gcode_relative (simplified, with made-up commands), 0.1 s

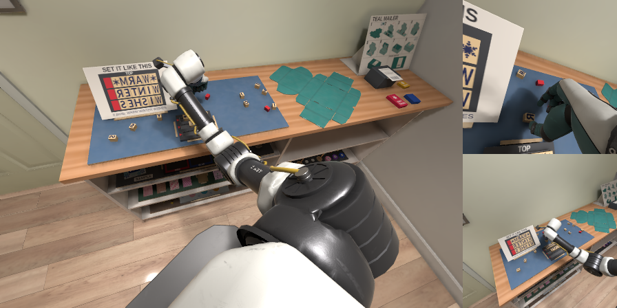R 602 -422 67, 10 7 -99, 59 -81 0, 19, tips 15 23 124, 15 71 126, 6 43 74, -10 40 66, -22 40 59. Base. Head -47 52. Camera 91 -59 567, 34 -45 -83, -73 -68 7

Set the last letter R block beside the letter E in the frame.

G91 G1 X0.1 Y-0.6 Z-0.8 A-0.5 B0.5 C8.0 S18.6
